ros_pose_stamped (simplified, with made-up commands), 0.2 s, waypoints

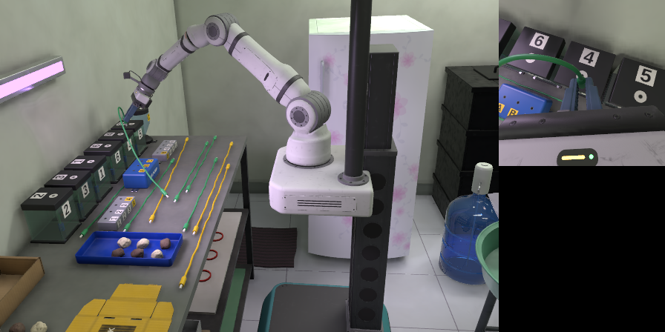R 778 -226 992, 57 29 -77, 45 -89 1, 11. Base. Camera 7 1367 1518, 16 -90 -41, -99 -16 -5
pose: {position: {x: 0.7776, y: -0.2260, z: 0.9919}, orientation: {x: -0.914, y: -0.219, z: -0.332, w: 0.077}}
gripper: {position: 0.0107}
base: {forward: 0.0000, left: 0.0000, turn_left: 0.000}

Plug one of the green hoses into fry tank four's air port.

pose: {position: {x: 0.7991, y: -0.2164, z: 0.9878}, orientation: {x: -0.905, y: -0.184, z: -0.376, w: 0.071}}
gripper: {position: 0.0000}
base: {forward: 0.0001, left: 0.0000, turn_left: 0.000}
